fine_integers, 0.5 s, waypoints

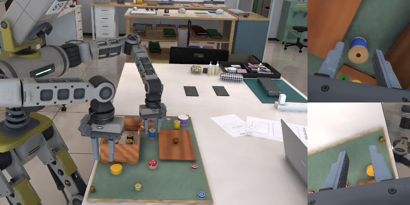R 459 -153 203, 0 0 -100, -96 -29 0, 34. L 413 297 48, 0 0 -100, -77 -64 0, 46. Base. Camera 866 -744 693, -36 84 -41, 91 41 3
45872,-15307,20347,25201,-18744,26,3355,41333,29718,4849,-28386,13398,38,4641,0,0,0

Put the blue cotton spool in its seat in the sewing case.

45854,-15281,20312,25176,-18752,56,3355,41332,29729,4049,-28453,13430,-34,4641,-2,2,0
